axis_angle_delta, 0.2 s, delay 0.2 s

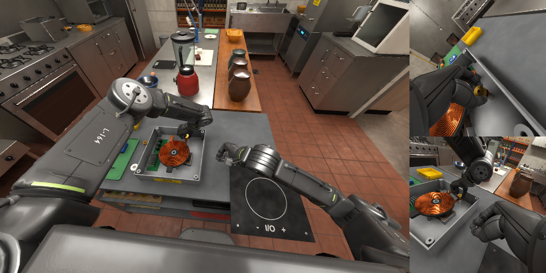R 399 -25 151, -6 44 -90, 99 16 1, 0, tips 13 36 102, 20 42 105, 4 41 105, -8 35 51, -18 34 46. L 566 148 59, 0 0 -100, -8 -100 0, 17, tips 14 -25 104, 19 -55 105, 5 -54 104, -8 -36 47, -18 -35 43. Base. Head 6 51. Camera 129 5 625, 62 6 -78, 10 -99 0

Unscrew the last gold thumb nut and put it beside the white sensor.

right position: 0.0 0.1 0.0; rotation: -1.00 0.05 0.07 0.1; thumb: 0.1 0.1 -0.1; index: 0.0 -0.2 -0.1; middle: 0.0 0.0 -0.1; ring: 0.0 0.0 0.0; little: 0.0 0.0 0.0
left position: 0.0 0.0 0.0; rotation: 0.01 0.04 1.00 4.7; gripper: 1.8; thumb: 0.0 0.1 0.0; index: 0.0 -0.1 0.0; middle: 0.0 -0.1 0.0; ring: 0.0 0.0 0.0; little: 0.1 0.1 0.1
base: 0.0 0.0 0.0
